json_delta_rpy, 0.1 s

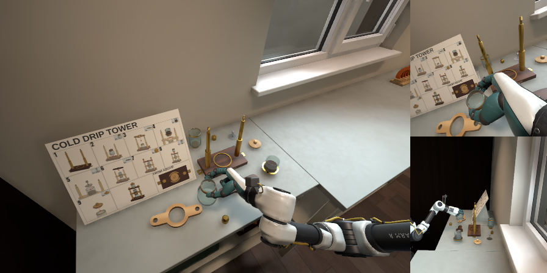R 524 -384 124, 84 4 -54, 4 -100 0, 45, tips 15 17 124, 23 76 126, 7 78 125, -10 42 56, -22 41 51. Base. Camera 527 -60 662, 3 -72 -69, -100 -5 1

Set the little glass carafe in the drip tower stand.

{"arm": {"position": {"x": -14.7, "y": -12.9, "z": 0.9}, "rotation": {"roll": -0.2, "pitch": 0.0, "yaw": -4.1}, "grip": 0.31}}
